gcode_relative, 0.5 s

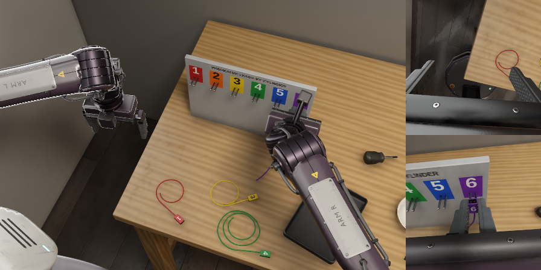R 603 -387 222, 80 -15 -57, -19 -98 0, 13. L 511 30 199, 0 0 -100, 0 -100 0, 110. Camera -23 -295 1116, 51 12 -85, 16 -99 -4

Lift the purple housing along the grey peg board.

T1 G91 G1 X22.1 Y-3.7 Z-5.7 A0.0 B0.0 C0.0 S0.0
T2 G91 G1 X0.0 Y0.1 Z0.0
